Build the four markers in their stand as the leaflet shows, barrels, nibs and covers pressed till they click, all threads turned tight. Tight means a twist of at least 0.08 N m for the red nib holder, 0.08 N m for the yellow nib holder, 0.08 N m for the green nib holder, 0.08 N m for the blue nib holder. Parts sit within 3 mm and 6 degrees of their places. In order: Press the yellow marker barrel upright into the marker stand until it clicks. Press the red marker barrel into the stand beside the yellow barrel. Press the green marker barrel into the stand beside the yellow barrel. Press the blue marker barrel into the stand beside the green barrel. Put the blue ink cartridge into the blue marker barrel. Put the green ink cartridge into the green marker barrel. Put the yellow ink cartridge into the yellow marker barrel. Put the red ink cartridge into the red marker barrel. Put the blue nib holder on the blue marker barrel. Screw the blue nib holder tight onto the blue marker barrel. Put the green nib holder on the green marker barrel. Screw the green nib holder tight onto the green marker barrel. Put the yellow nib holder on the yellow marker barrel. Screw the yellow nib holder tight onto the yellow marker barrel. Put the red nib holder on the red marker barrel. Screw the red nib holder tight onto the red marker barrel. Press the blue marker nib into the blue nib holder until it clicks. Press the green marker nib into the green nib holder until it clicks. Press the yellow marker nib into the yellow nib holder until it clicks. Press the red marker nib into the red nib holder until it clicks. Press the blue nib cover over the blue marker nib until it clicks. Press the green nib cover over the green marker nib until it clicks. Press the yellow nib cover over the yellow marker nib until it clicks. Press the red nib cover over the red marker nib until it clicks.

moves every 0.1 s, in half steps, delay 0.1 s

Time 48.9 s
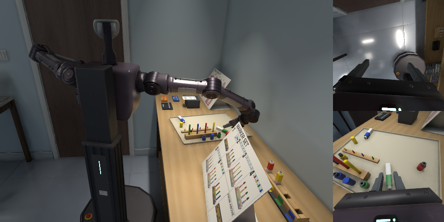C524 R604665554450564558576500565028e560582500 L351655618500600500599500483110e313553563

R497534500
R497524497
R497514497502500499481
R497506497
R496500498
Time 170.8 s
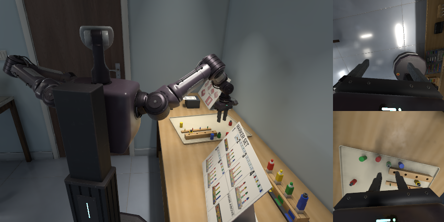C524 R591647538500600500415500448038e552549475 L358662553500600500599500483110e320559499

R500542497e500544506 L499542498e502540506
R499534498e498540504 L499534498e503536503
R497536497e498542504 L500538497e504536505
R497536497e497542505 L500538497e504538505
R499526498e495538504 L499528498e502538499
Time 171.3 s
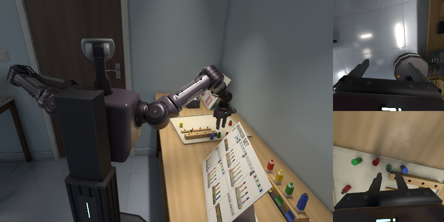C524 R591659538500600500415500448038e552561475 L358674553500600500599500483110e320570499

R499510498
hold
hold
hold
hold
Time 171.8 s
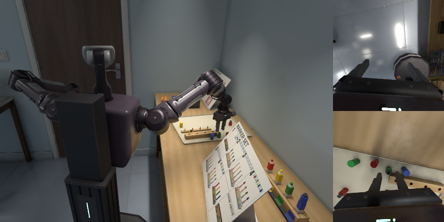C524 R591663538500600500415500448038e552565475 L358678553500600500598500483110e320575498

R499512498
R497522497
R499528496
R500530497
R499530498
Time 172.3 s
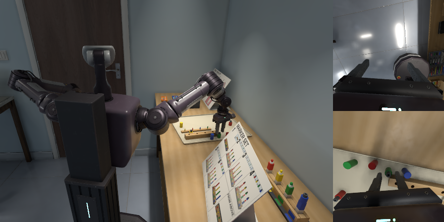C524 R591668538500600500415500448038e553568476 L358678553500600500599500483110e320575498

R499526498
R499518498
R499510498500500500476
hold
R500500497
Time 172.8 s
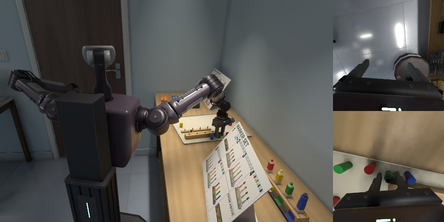C524 R590674538500600499415500448038e554570477 L358678553500600500599500483110e320575498

hold
hold
hold
hold
R499488498
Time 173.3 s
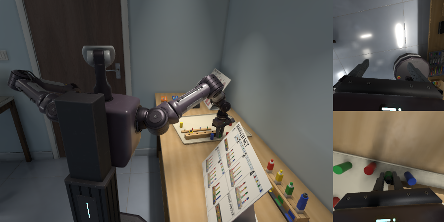C524 R591674538500600500415500448023e554570477 L358678553500600500599500483110e320575498

R500476494500498500500
R508462482500490500500
R521452466501480502500
R534450444501466502500
R548454427500454500500
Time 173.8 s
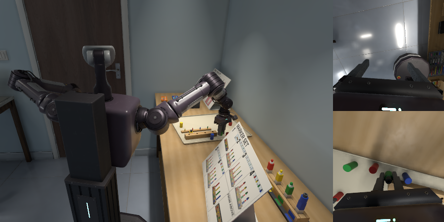C524 R594665533500600500421500438023e554564470 L358678553500600500599500483110e320575498

R553456418499448498500
R556456415499446498500
R556458415500444500500
R555458413500444500500
R552460410500448500500
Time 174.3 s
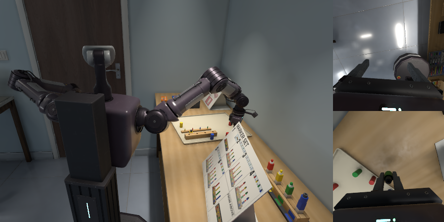C524 R609653510500600500461500408023e552556459 L358678553500600500599500483110e320575499

R548462406499450498500
R543466403499450498500
R537470402500452500500
R532474399500456500500
R527476396500460500500
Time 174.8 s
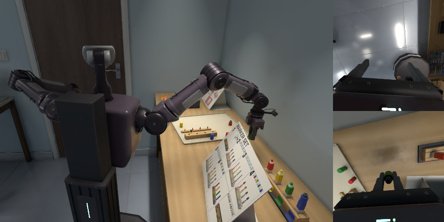C524 R622644484500600500508500400023e549551450 L358678553500600500599500483110e320575499

R521480392500464500500
R517484391499466498500
R511488390499468498500
R509488390500470500500
R507488391500472500500
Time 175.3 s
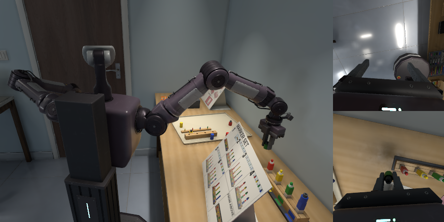C524 R627640455500600500540500408023e546548441 L358678553500600500599500483110e320575499

R507488391500472500500
R509490390500470500500
R509492390500470500500
R507492391499472498500
R505492398499474498500
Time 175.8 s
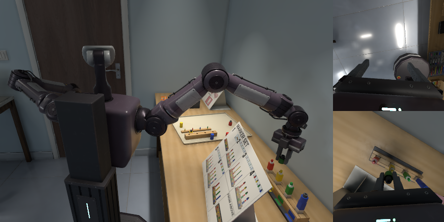C524 R629638427500600500562501422023e546549434 L358678553500600500599500483110e320575499

R504502418500480500500
R505514441500484500500
R501522467 L499500498
R499526490
R499522498
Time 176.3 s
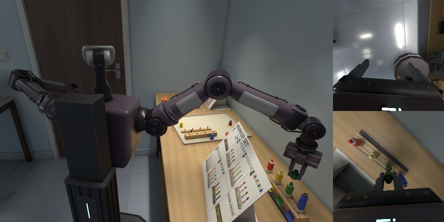C524 R630641408500600500575500434023e549553428 L358678553500600500599500483110e320575499

R497516500
R496508498
R497504497
hold
hold
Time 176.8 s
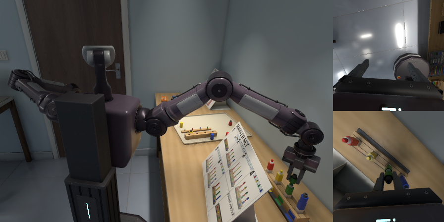C524 R630645408500600500575500434023e550554428 L358678553500600500599500483110e320575499

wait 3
R497496500
hold
R497498500
hold
hold
R499502498
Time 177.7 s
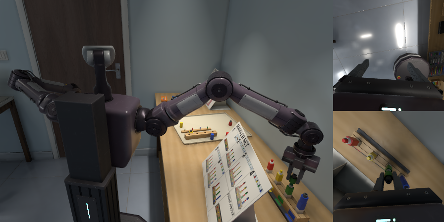C524 R630645408500600500575500433023e550554428 L358678553500600500599500483110e320575499

R499506498
R497510500
R496514498
R497514497
R499512498500506500500
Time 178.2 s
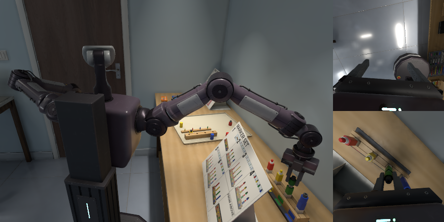C524 R630647408500600500575500433023e550555428 L358678553500600500599500483110e320575499

R499508498500544500500
R497502500500586500500
R497500500500604500500
R497500500500606500500
R499500498500604500500
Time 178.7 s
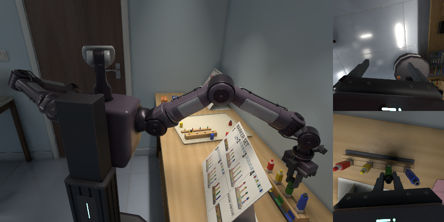C524 R630649408500600500520500402023e551557425 L358678553500600500599500483110e320575499

R499500498502606499500
R497500500502606499500
R497500500500606500500
R499500498500606500500
R499500498502606499500
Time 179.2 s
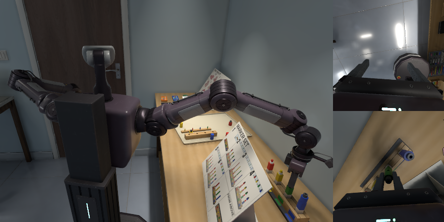C524 R630649408500600499420500439023e552562419 L358678553500600500599500483110e320575499

R499500498502606499500
R499500498502606499500
R499500498502606499500
R497500500500606500500
R497500500500606500500e506514498
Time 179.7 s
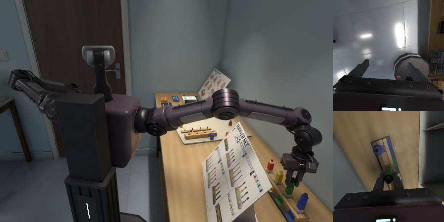C524 R630649408500600499407500536023e554569415 L358678553500600500599500483110e320575499

R497500500502604499500e503500500
R499500498502606499500e501500502
R499500498500606500500e501502502
R499500498500606500500e501502502
R499500498502606499500e500498500
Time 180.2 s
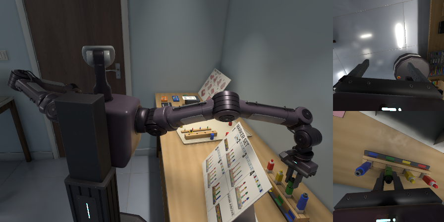C524 R630649408500600499481501598023e554569415 L358678553500600500599500483110e320575499

R499500498502606499500e500500500
R499500498500606500500e502506499
R499498498500606500500e502510496
R499498498502598499500
R499498498500562500500
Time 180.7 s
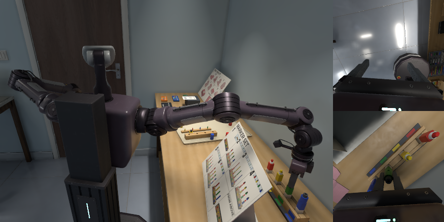C524 R630649408500600500572500569023e555571414 L358678553500600500599500483110e320575499

hold
hold
hold
R499498498500500500511
hold
hold
